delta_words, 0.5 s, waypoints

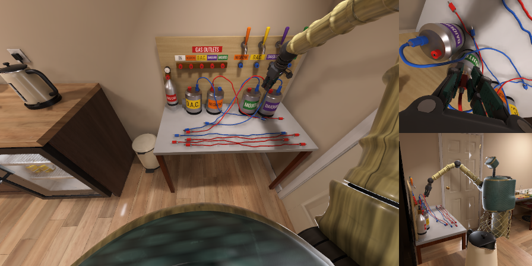R 434 406 810, 0 94 35, -85 18 -49, 19. Base. Camera 686, 0 72 69, 100 0 0

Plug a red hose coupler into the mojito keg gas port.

R left 47 down 5 away 70 tipaway 10 cw 10 tipleft 14 close 19 B500500500
